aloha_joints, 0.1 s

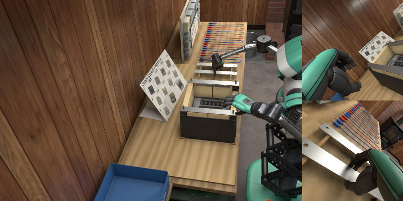R joints 94 63 -94 95 52 -105 119, 515 -442 42, 1 -9 -100, 0 -100 9, 32, tips 15 23 124, 24 70 126, 6 70 125, -10 40 62, -21 40 56. L joints 102 111 -50 115 137 -62 -21, 360 361 407, 47 -33 -82, -68 46 -57, 42, tips 15 -18 125, 22 -75 126, 4 -75 125, -13 -76 122, -28 -77 109. Torso joints 238. Base. Camera 347 1456 1360, 27 -73 -63, -96 -25 -11
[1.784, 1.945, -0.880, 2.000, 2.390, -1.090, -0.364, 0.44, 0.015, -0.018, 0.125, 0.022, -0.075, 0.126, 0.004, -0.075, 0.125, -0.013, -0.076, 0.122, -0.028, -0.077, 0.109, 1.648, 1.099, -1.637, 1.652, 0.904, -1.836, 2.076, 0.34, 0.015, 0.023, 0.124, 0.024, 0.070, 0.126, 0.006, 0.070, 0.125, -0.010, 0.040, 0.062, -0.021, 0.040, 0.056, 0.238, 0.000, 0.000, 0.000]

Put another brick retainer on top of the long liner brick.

[1.785, 1.945, -0.880, 2.001, 2.390, -1.090, -0.364, 0.44, 0.015, -0.018, 0.125, 0.021, -0.075, 0.126, 0.004, -0.075, 0.125, -0.013, -0.075, 0.122, -0.028, -0.077, 0.109, 1.648, 1.099, -1.637, 1.652, 0.903, -1.837, 2.076, 0.18, 0.018, 0.052, 0.115, 0.022, 0.055, 0.121, 0.005, 0.057, 0.120, -0.010, 0.040, 0.059, -0.021, 0.040, 0.054, 0.238, 0.000, 0.000, 0.000]
